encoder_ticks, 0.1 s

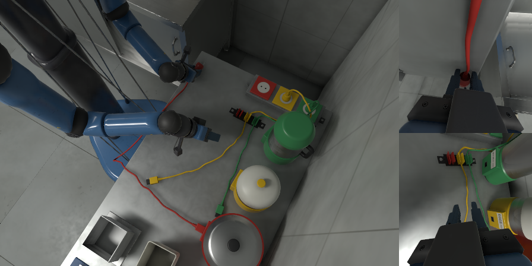R joints -27 4 100 6 -66 -67, 527 34 102, 50 36 -79, 85 -4 52, 28. L joints -20 -22 108 -38 -94 -79, 300 282 18, 9 62 -78, -99 14 0, 26. Torso joints 757. Base. Camera 701 -285 1174, -20 27 -94, 86 51 -4
1742,2090,3180,2117,1300,1282,28,1824,1800,3275,1614,977,1155,26,757,0,0,2048

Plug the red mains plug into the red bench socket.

1742,2092,3178,2117,1299,1283,28,1832,1801,3266,1617,989,1154,10,756,0,0,2048
